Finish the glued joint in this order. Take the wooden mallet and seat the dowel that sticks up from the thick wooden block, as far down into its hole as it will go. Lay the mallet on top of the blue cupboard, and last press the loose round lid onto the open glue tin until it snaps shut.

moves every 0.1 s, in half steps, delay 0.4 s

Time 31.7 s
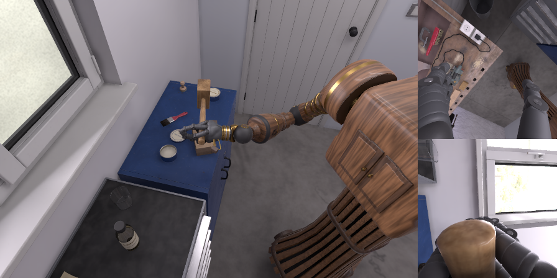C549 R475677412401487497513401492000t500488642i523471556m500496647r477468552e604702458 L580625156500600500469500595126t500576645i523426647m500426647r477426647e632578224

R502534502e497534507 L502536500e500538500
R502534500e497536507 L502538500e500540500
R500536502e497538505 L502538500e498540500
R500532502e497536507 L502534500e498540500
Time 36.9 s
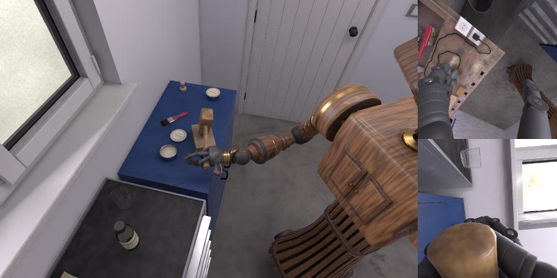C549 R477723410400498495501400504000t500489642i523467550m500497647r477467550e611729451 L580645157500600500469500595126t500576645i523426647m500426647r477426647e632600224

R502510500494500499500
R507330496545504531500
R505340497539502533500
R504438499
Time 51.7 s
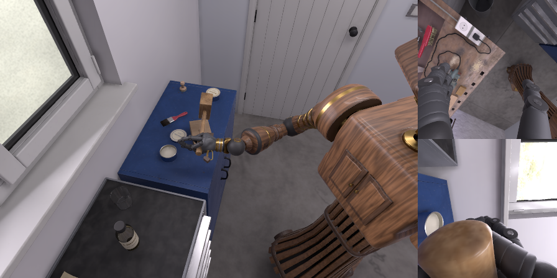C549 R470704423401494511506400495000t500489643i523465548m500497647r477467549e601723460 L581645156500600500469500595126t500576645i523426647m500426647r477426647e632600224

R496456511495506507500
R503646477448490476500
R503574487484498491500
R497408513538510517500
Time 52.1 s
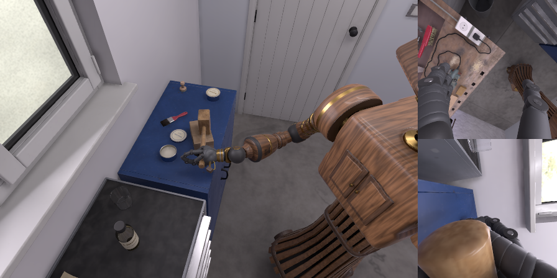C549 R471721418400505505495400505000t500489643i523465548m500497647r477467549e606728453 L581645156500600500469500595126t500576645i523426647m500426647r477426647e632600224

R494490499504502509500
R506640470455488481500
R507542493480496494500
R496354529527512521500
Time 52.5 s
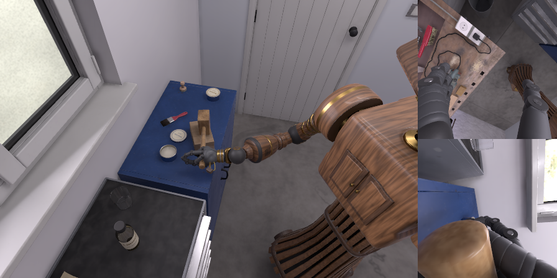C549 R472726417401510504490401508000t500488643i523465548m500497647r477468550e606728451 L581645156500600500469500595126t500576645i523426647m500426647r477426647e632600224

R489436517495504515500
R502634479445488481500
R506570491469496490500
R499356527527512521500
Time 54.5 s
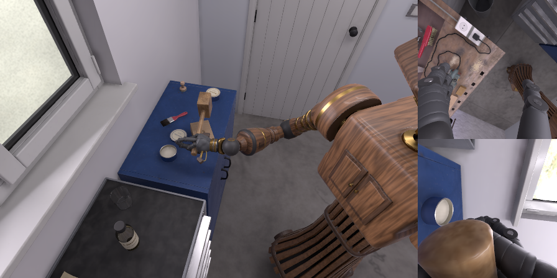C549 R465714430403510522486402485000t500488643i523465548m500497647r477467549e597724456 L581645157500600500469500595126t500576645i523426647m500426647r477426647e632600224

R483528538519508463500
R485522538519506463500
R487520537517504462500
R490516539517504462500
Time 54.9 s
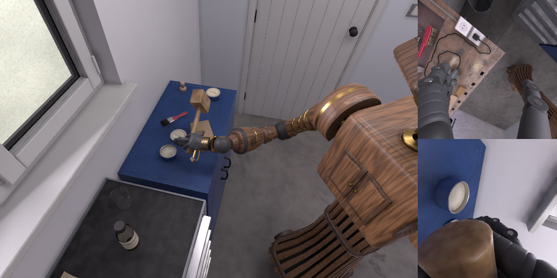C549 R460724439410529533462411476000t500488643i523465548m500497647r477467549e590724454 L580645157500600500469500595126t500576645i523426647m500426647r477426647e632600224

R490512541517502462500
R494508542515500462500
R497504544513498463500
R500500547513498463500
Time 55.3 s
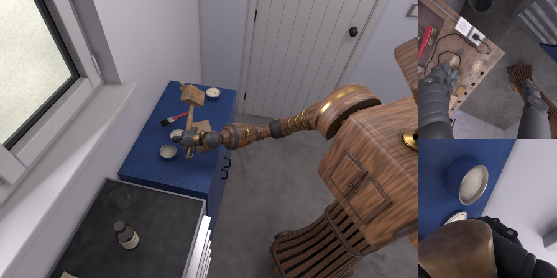C549 R457730448422547541439427469000t500488643i523465548m500497647r477467549e582721454 L580645157500600500469500595126t500576645i523426647m500426647r477426647e632600224

R502496551511496463500
R505490552508496462500
R508484558508496462500
R513480561509494463500
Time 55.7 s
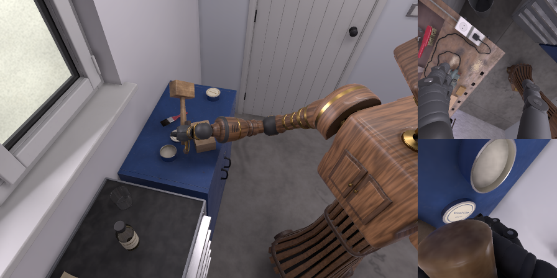C549 R455733458437563545423448463000t500488643i523465548m500497647r477467549e574716454 L580645157500600500469500595126t500576645i523426647m500426647r477426647e632600224

R519478561507492464500
R525480562503492465500
R531486559501492465500
R533496552499492465500
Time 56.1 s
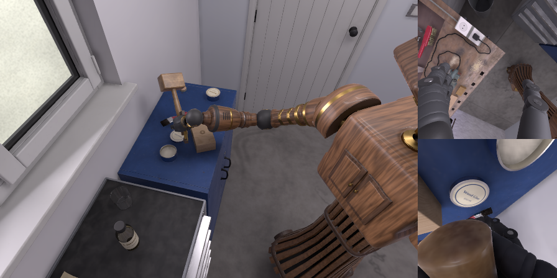C549 R456732469453575546414471459000t500488643i523465548m500497647r477467549e566708457 L580645157500600500469500595126t500576645i523426647m500426647r477426647e632600224

R536502546497492466500
R541510541495490468500
R544518534494490469500
R547522531492488469500
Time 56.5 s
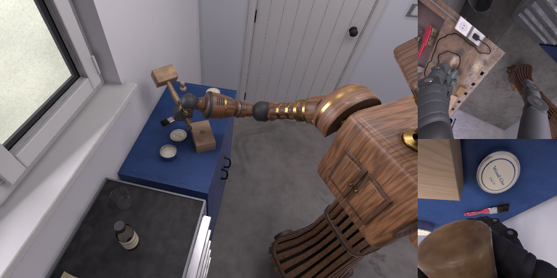C549 R462730482472585544412495453000t500488643i523465548m500497647r477467549e561700462 L580645157500600500469500595126t500576645i523426647m500426647r477426647e632600224

R547520529488488472500
R547520529488486474500
R547516529488484474500
R545512531487484476500
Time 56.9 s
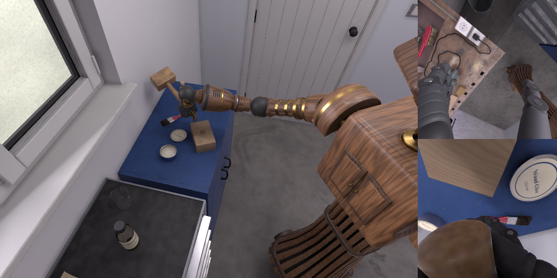C549 R471733491493593537417516446000t500488643i523465548m500497647r477467549e559695465 L580645157500600500469500595126t500576645i523426647m500426647r477426647e632600224

R547506537484482481500
R548502543482482483500
R551500549482482483500
R556500552479480486500
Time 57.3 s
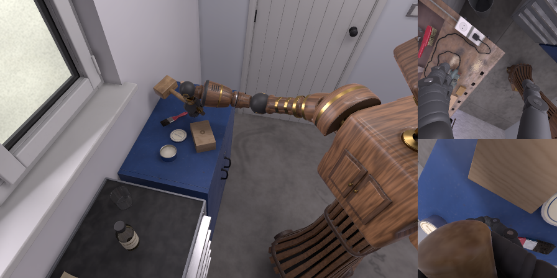C549 R483739499514596525431528433000t500488643i523465548m500497647r477467549e559692467 L580645157500600500469500595126t500576645i523426647m500426647r477426647e632600224

R560504551477482488500
R556508546480488492500
R551508538483492495500
R541506532487494499500
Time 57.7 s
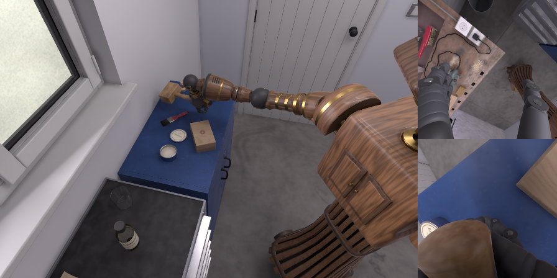C549 R493741507526596514445527421000t500488643i523465548m500497647r477467549e559687470 L580645157500600500469500595126t500576645i523426647m500426647r477426647e632600224

R532506524490494500500
R522504518494496501500
R515502511497498505500
R507500507
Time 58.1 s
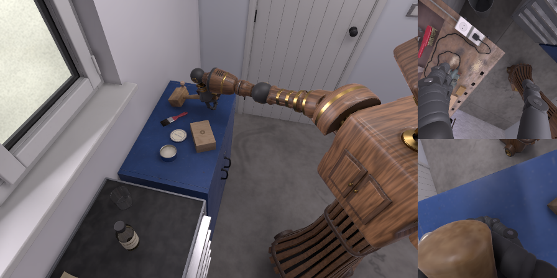C549 R508743517536593498456515411000t500488643i523465548m500497647r477467549e560682474 L580645157500600500469500595126t500576645i523426647m500426647r477426647e632600224

hold
R498500502500502502500
R498500500
R498500500500500502500
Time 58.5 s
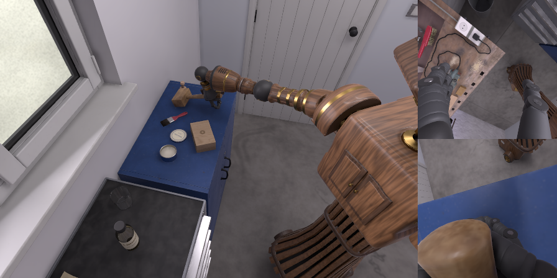C549 R512745520536593494459510409000t500488643i523465548m500497647r477467549e562681476 L580645157500600500469500595126t500576645i523426647m500426647r477426647e632600224

hold
hold
R500500500500500500500t500511496i500524475m500488375r500523472
Rt500501503i500500496m500467397r500503489
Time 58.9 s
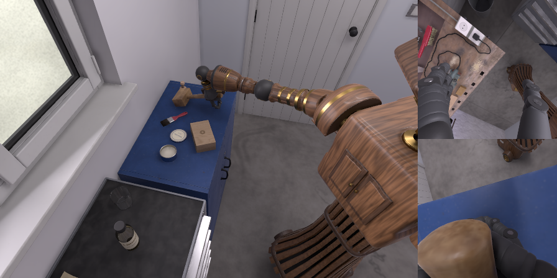C549 R513745520535593493458509410000t500488643i523465548m500497647r477467549e563681477 L581645157500600500469500595126t500576645i523426647m500426647r477426647e632600224

Rt500481507i500492541m500453441r500489534
Rt500458507i500523587m500481482r500515581
Rt500456498i500587598m500546517r500575599
R500498498500500498500t500470497i500641548m500606526r500644551
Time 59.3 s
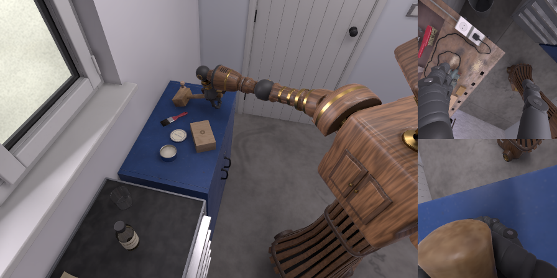C549 R513745520534594493459508409000t500486643i523465548m500496646r477466550e563681477 L581645157500600500469500595126t500576645i523426647m500426647r477426647e632600224

Rt500479495
R500500500t500487495m500554497
Rt500492497m500522494r500526484
Ri500512491m500509497
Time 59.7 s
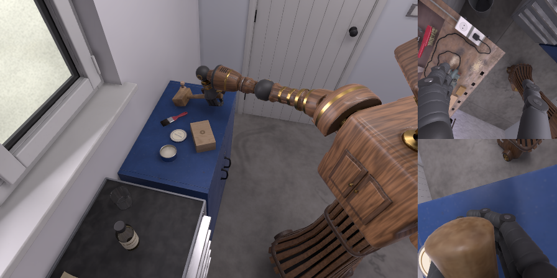C549 R512745520534594493459508409034t500441650i523502646m500494642r477495643e563681477 L581645157500600500469500595126t500576645i523426647m500426647r477426647e632600224

Ri500508494r500506495
hold
hold
R499492504504508501500t500507500m500493500
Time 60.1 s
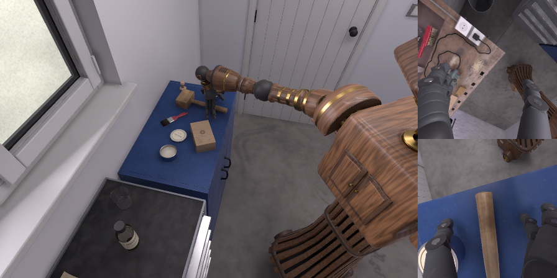C549 R512745520535593493459508409125t500426645i523594636m500568648r477597634e562681476 L581645157500600500469500595126t500576645i523426647m500426647r477426647e632600224

R496484509507518503500t500512500m500488500
R492478510509524504500m500491500
R488474509513530503500t500507502i500499501m500489503r500499501
R482478502513534503500t500499500i500500499m500498500r500499500
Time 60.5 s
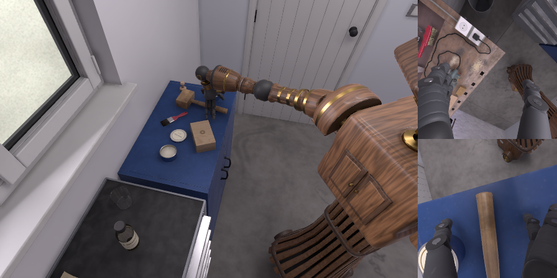C549 R512745520535593493458509410126t500424645i523602629m500573647r477603629e562681476 L581645157500600500469500595126t500576645i523426647m500426647r477426647e632600224

R478482492511534504500t500500499
R473488479509534504500t500501499i500501499r500501499
R468494472507536505500t500505501i500502498m500494501r500502498
R464496465505536505500t500517502i500500499m500474501r500501499
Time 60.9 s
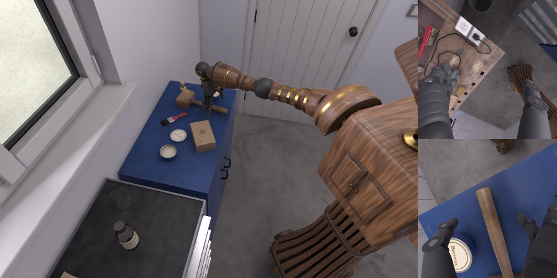C549 R510740522531595494440515421107t500435646i523602630m500560648r477602629e562679477 L581645157500600500469500595126t500576645i523426647m500426647r477426647e632600224

R463494461505534505500t500505500i500503498m500495500r500503497
R463494461505534505500t500498498i500503498m500509498
R463492461505536505500t500493498i500503498
R464490465505536505500i500503497
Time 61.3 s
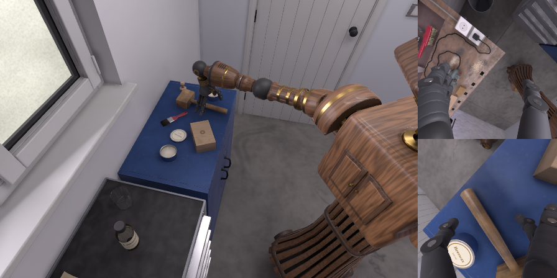C549 R503738517526596492421517442102t500437646i523599632m500557648r477599632e561678476 L581645157500600500469500595126t500576645i523426647m500426647r477426647e632600224

R464486467506536507500i500502498
R465484468506536507500i500503497
R465484468506534507500
R463484469504534507500
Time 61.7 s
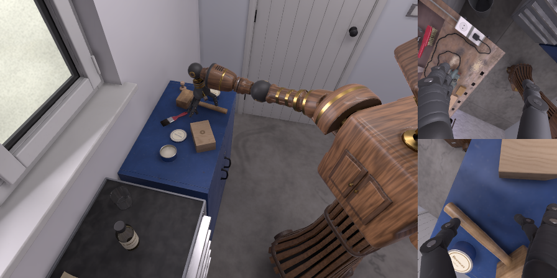C549 R495736508520597490407516466103t500439645i523601631m500559647r477598633e559680474 L581645157500600500469500595126t500576645i523426647m500426647r477426647e632600224

R465484470504536507500
R466484472504536509500
R466482474502534510500
R468482476502534510500
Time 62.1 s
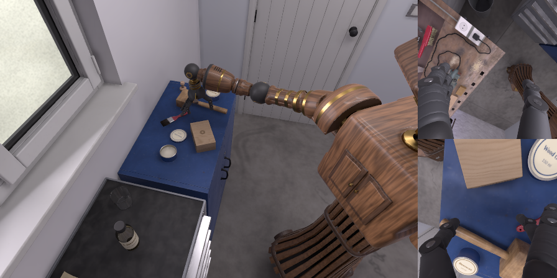C549 R486733501512599490401512493105t500438645i523600632m500561646r477599633e558681472 L581645157500600500469500595126t500576645i523426647m500426647r477426647e632600224

R468482476502534510500
R471482477500534510500
R471482477500536510500
R471486477500536510500
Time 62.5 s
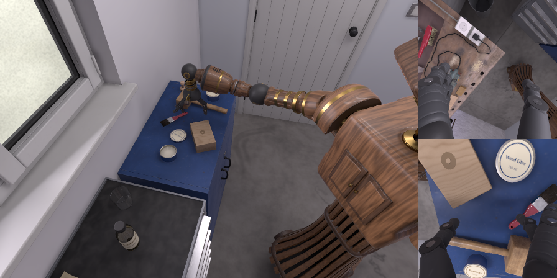C549 R478729495503599490402505520105t500438645i523600632m500561646r477599633e556682471 L581645157500600500469500595126t500576645i523426647m500426647r477426647e632600224

R472490475498534511500
R474496475498534509500
R476502474496534509500
R480508473496536509500
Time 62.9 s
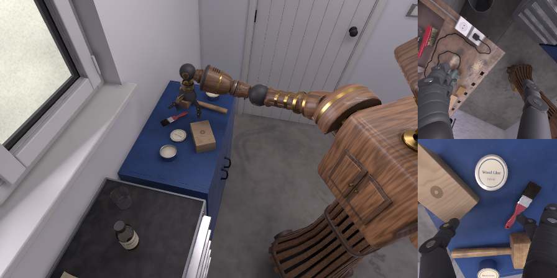C549 R471726490493599492411498546105t500438645i523600632m500561646r477599633e556682470 L581645157500600500469500595126t500576645i523426647m500426647r477426647e632600224

R482514473495536507500
R485520475495534505500
R487524476495534505500
R487526478493536506500
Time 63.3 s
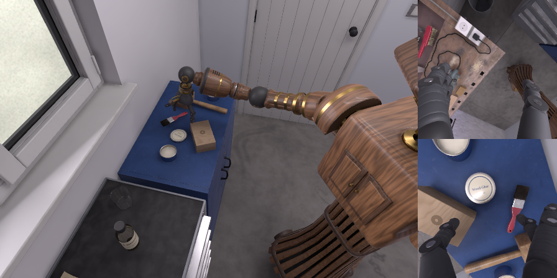C549 R465725484484598493427493568105t500438645i523600632m500561646r477599633e556684469 L581645157500600500469500595126t500576645i523426647m500426647r477426647e632600224

R490528480493536506500
R492526481493534506500
R492524483493534506500
R493520485493530506500
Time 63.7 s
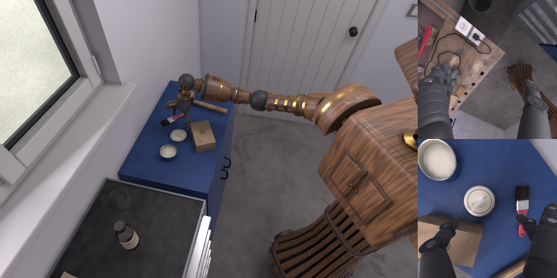C549 R462729479479598494445493584105t500438645i523600632m500561646r477599633e558688468 L581645157500600500469500595126t500576645i523426647m500426647r477426647e632600224

R495516487493524506500
R496510491495518505500
R497506495496514503500
hold
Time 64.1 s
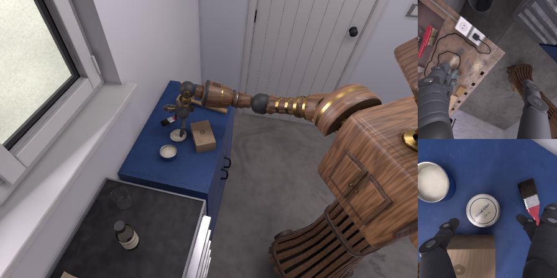C549 R460736474473596496473497596105t500438645i523600632m500561646r477599633e559692467 L581645157500600500469500595126t500576645i523426647m500426647r477426647e632600224

R500500500
hold
hold
R502518500
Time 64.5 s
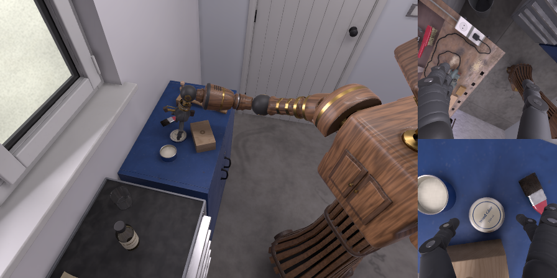C549 R459738473470595496486500599105t500438645i523600632m500561646r477599633e561694467 L581645157500600500469500595126t500576645i523426647m500426647r477426647e632600224

R502538500
R502546498
R502544498
R502534498
R502522500
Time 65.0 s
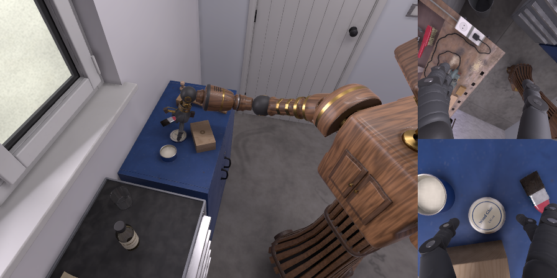C549 R459741472470595496486500599105t500438645i523600632m500561646r477599633e561695466 L581645157500600500469500595126t500576645i523426647m500426647r477426647e632600224

R500510502500502502500
hold
hold
Rt500505500i500503497m500495500
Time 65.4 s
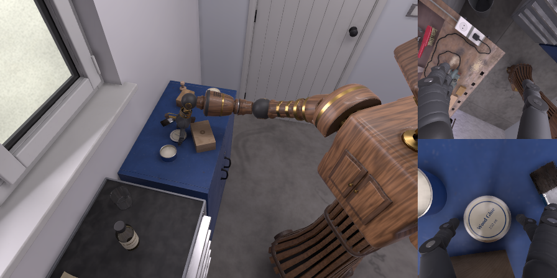C549 R459750472470595496486500599105t500438645i523600632m500561646r477599633e562698464 L580645157500600500469500595126t500576645i523426647m500426647r477426647e632600224

Rt500513500m500487500
R500504500
Rm500486501
Rt500508501i500503497m500494501
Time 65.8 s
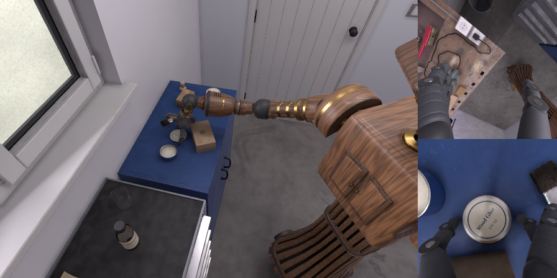C549 R459750472469595496487500599106t500437645i523600632m500561646r477599633e562698464 L581645156500600500469500595126t500576645i523426647m500426647r477426647e632600224

Rt500504501m500499501
Rt500506502i500502498m500481500r500503498
Rt500518501i500499501m500463495r500499500
Rt500529498i500496503m500450487r500496503
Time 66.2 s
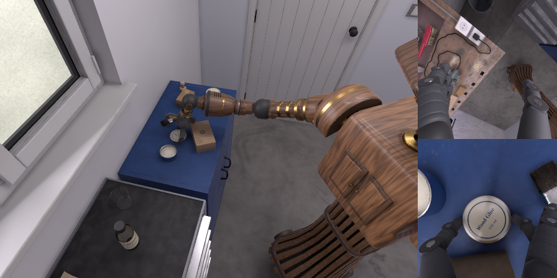C549 R459750472469595496487500599087t500446644i523599632m500551646r477599633e562698464 L581645156500600500469500595126t500576645i523426647m500426647r477426647e632600224

Rt500530498i500494504m500453488r500494505
Rt500536495i500494504m500452486r500494505
Ri500493504r500493505
Ri500493504
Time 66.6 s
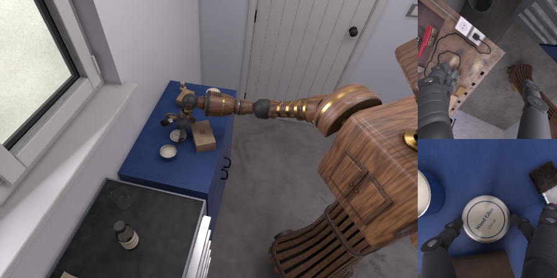C549 R459750472469595496487499599083t500446645i523598634m500547647r477598633e562698465 L581645156500600500469500595126t500576645i523426647m500426647r477426647e632600224

Rt500534496i500493504m500451486r500496503
Ri500493504r500495503
R500506500i500493504r500496502
R500504500i500493503r500499501
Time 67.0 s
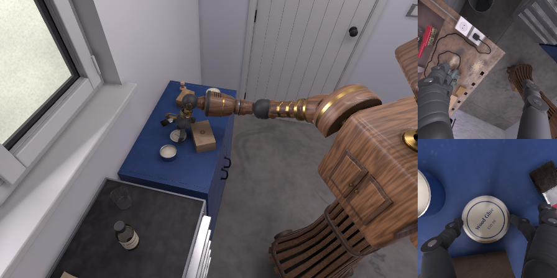C549 R459750472469595496487499599082t500447645i523590639m500546646r477591639e562698464 L581645156500600500469500595126t500576645i523426647m500426647r477426647e632600224

R500494500i500495502r500498501
R500482498500498498500
R498472492502492500500r500499500
R494464483504486501500r500498501
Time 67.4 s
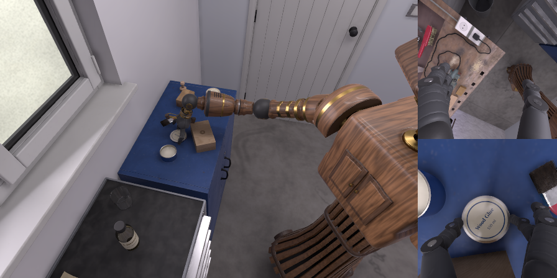C549 R459750472469595497487499599082t500447645i523582643m500546646r477586642e562698464 L581645156500600500469500595126t500576645i523426647m500426647r477426647e632600224

R490446471506480501500
R486432460507476503500r500497502
R488450441502474502500
R495478426496476499500
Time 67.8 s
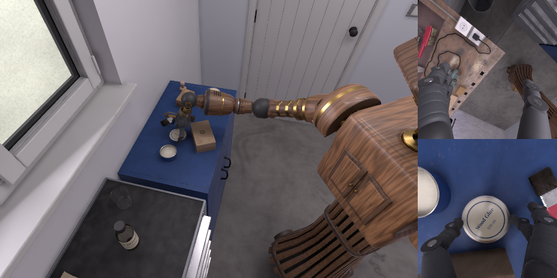C549 R459747471469595496484499599082t500447645i523578645m500546646r477584642e562697465 L580645157500600500469500595126t500576645i523426647m500426647r477426647e632600224

R499496427494480499500r500500499
R503506436495482497500
R504512452495486497500
R504512469496492499500t500535495r500496501
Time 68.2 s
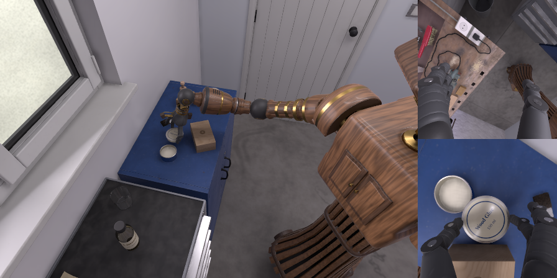C549 R456735460469595493465495594082t500446645i523578645m500546646r477582644e558696462 L581645157500600500469500595126t500576645i523426647m500426647r477426647e632600224

R503508485
hold
hold
R491504496497500505500
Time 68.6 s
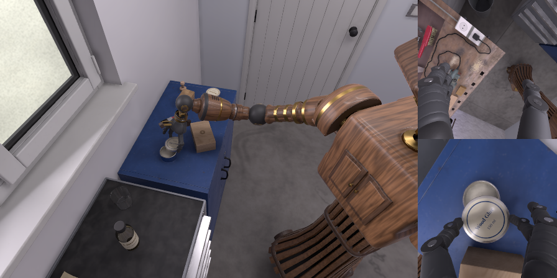C549 R457736447472595486454499589082t500446645i523578645m500546646r477582643e556700457 L581645156500600500469500595126t500576645i523426647m500426647r477426647e632600224

R482510491496500509500
R479512488494500509500
R477512488494500511500
R478510490496500509500
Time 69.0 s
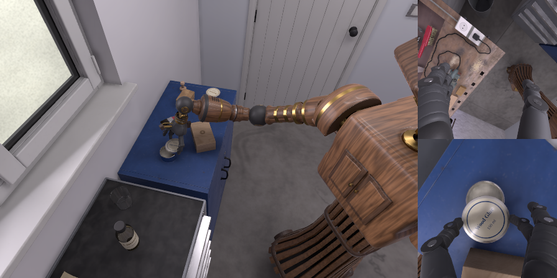C549 R456737446472595485454500589082t500446645i523578645m500546646r477578644e557701456 L581645157500600500469500595126t500576645i523426647m500426647r477426647e632600224

R484508491
R488504492499500504500
R491504494500500502500
R496504499503500495500
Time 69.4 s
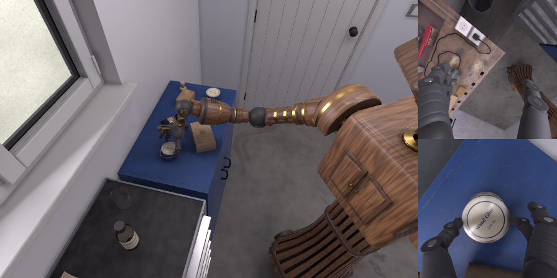C549 R451740443465592481453500589082t500446645i523578645m500546646r477578644e557702455 L581645157500600500469500595126t500576645i523426647m500426647r477426647e632600224

R498504500506500491500
R500506500506500489500
R500508500506500489500
R500506500505500493500
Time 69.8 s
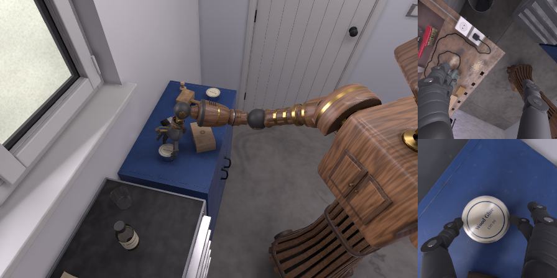C549 R449741442464591481453500588082t500446645i523578645m500546646r477578644e555702452 L581645157500600500469500595126t500576645i523426647m500426647r477426647e632600224

R502506500
R502506500
hold
hold
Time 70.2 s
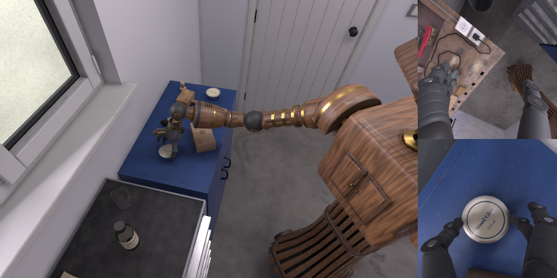C549 R448743442471594485453500588082t500446645i523578645m500546646r477578644e551700447 L581645156500600500469500595126t500576645i523426647m500426647r477426647e632600224

hold
R500502502t500517500m500474497
R502500502t500499500m500500501
Rt500499500m500501500
Rt500498500m500502500
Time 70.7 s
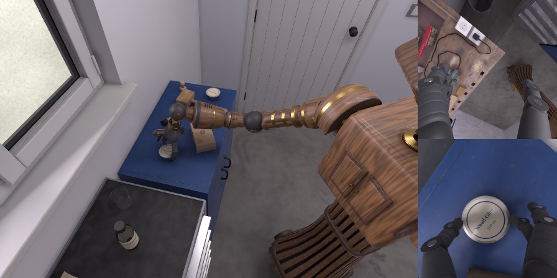C549 R448743442471595485453499588082t500446645i523578645m500546646r477578644e550700446 L581645157500600500469500595126t500576645i523426647m500426647r477426647e632600224

R500498500t500497501m500503500
R500496500t500493500i500507497m500510500r500507497
R502490498t500492500i500513493m500511500r500515492
R501484496t500499500i500523485m500495500r500524485
R502480498t500508500i500519487m500489500
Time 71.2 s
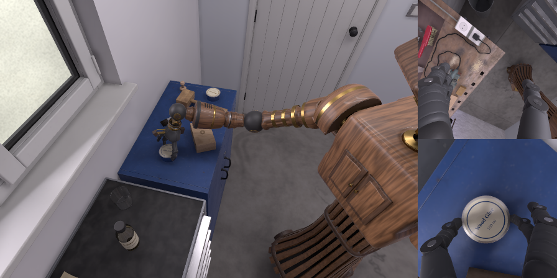C549 R449743442471595485453499588087t500444645i523578645m500549647r477578644e550700447 L581645157500600500469500595126t500576645i523426647m500426647r477426647e632600224

R502480500t500508500
R502486500m500489500
R500494500m500489500
Rt500505499m500495500
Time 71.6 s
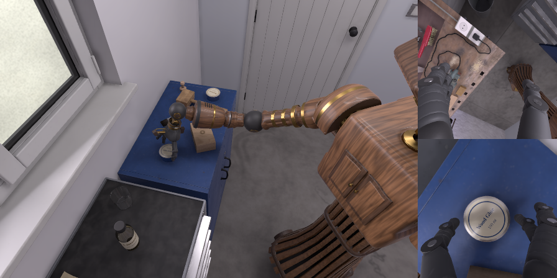C549 R449741441471595485453500588102t500438645i523587640m500558647r477588640e550700447 L581645157500600500469500595126t500576645i523426647m500426647r477426647e632600224

R500498500t500509499m500495500
Rt500511500
R500500500t500511500
Rt500510500
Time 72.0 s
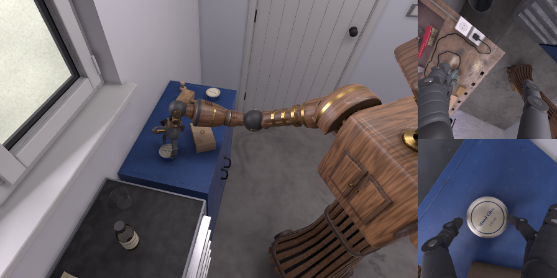C549 R449738441471595485453500588079t500445646i523603629m500541647r477602629e550700447 L581645157500600500469500595126t500576645i523426647m500426647r477426647e632600224

Rt500500499m500494499
Rt500510499i500497502m500479496r500498502
R502502500t500502500i500499500m500497500r500500499
Rt500504500i500501499m500506501
